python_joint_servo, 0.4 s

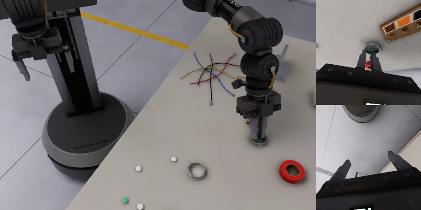R joints 118 1 -107 102 -67 24 -168, 457 -5 185, 0 0 -100, 0 100 0, 110. L joints 82 37 -84 28 -60 0 80, 731 532 38, 42 0 -91, 0 100 0, 14. Torso joints 727. Camera 1111 126 716, -63 18 -75, 28 96 -1
right.servo_j([2.062, 0.011, -1.871, 1.786, -1.177, 0.419, -2.929])
right.gripper.move(0.110)
left.servo_j([1.429, 0.644, -1.463, 0.484, -1.055, 0.003, 1.388])
left.gripper.move(0.014)
torso.move(0.727)

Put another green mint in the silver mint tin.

right.servo_j([2.062, 0.009, -1.872, 1.784, -1.177, 0.419, -2.930])
left.servo_j([1.421, 0.637, -1.466, 0.466, -1.045, 0.012, 1.380])
left.gripper.move(0.028)
